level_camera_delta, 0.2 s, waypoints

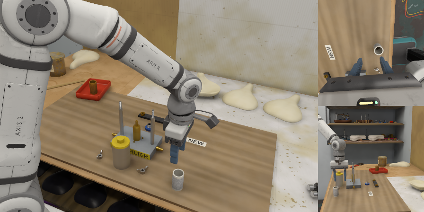R 72 539 598, 0 100 1, -40 1 -92, 52. Base. Camera 657, 2 54 84, 100 -3 0

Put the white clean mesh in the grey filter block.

R503517469499500500500 B500500500
